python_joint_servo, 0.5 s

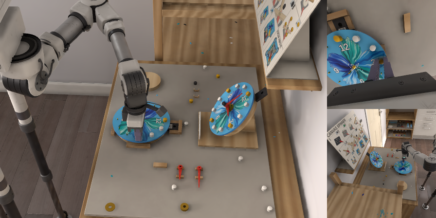R joints -68 98 98 139 91 78 -67, 556 -7 59, 1 -1 -100, -7 -100 1, 13. Torso joints 626. Base. Camera 658 -942 1089, -1 72 -70, 100 1 -1
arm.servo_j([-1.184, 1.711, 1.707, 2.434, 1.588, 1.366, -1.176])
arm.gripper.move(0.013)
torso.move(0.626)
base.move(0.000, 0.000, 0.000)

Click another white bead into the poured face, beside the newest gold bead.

arm.servo_j([-1.176, 1.723, 1.689, 2.433, 1.569, 1.377, -1.181])
arm.gripper.move(0.024)
